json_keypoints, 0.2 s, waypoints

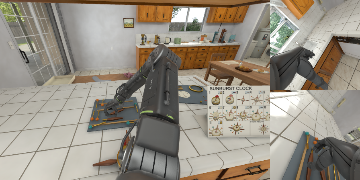R 335 -585 78, -1 0 -100, 100 7 -1, 36, tips 12 15 104, 20 64 105, 6 64 105, -8 34 55, -18 33 50. L 466 359 389, 0 0 -100, -100 0 0, 81, tips 13 10 103, 18 -89 104, 3 -90 105, -11 -90 102, -24 -88 86. Base. Head -77 30. Camera 72 -89 572, 19 -85 -50, -98 -22 0
{"right": {"points": [335.8, -584.5, 197.6, 307.1, -586.9, 77.8, 363.1, -582.7, 77.5], "thumb": [12.1, 15.2, 104.4], "index": [20.2, 64.3, 104.9], "middle": [5.7, 63.7, 104.8], "ring": [-8.4, 33.7, 55.1], "little": [-18.1, 32.5, 50.0]}, "left": {"points": [466.5, 359.3, 509.4, 416.0, 359.2, 389.5, 516.6, 359.3, 389.3], "thumb": [12.6, 10.3, 103.3], "index": [17.7, -89.0, 104.3], "middle": [3.3, -89.5, 105.2], "ring": [-10.6, -90.1, 102.1], "little": [-23.6, -87.9, 85.7]}, "base": [0.0, 0.0, 0.000], "head": [-1.347, 0.522]}

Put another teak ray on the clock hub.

{"right": {"points": [351.0, -626.4, 197.3, 324.0, -620.1, 77.2, 378.3, -634.7, 77.4], "thumb": [12.1, 15.0, 104.4], "index": [20.2, 64.4, 104.9], "middle": [5.7, 63.3, 105.2], "ring": [-8.4, 33.8, 55.1], "little": [-17.9, 32.4, 49.9]}, "left": {"points": [466.7, 359.3, 509.3, 416.2, 359.2, 389.4, 516.8, 359.3, 389.2]}, "head": [-1.346, 0.522]}
